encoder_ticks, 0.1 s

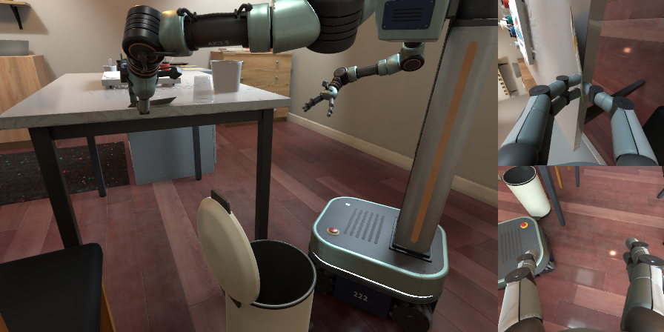R joints -16 46 90 96 -64 0, 400 -326 608, 26 69 -67, 94 -33 3, 126, tips 0 -75 146, 12 74 147, -12 74 147. L joints 12 62 58 109 -62 -72, 559 596 770, 69 -40 -61, -53 30 -79, 0, tips 0 8 144, 12 -7 146, -12 -6 146. Torso joints 542. Camera -26 1046 896, 47 -79 -39, -86 -52 2
1870,2574,3076,3144,1315,2049,126,0,-75,146,12,74,147,-12,74,147,2182,2752,2713,3292,1342,1225,0,0,8,144,12,-7,146,-12,-6,146,542

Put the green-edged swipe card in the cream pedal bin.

1870,2574,3076,3144,1315,2048,126,0,-75,146,12,74,147,-12,74,147,2151,2798,2744,3337,1348,1242,0,0,0,141,12,0,143,-12,1,143,542
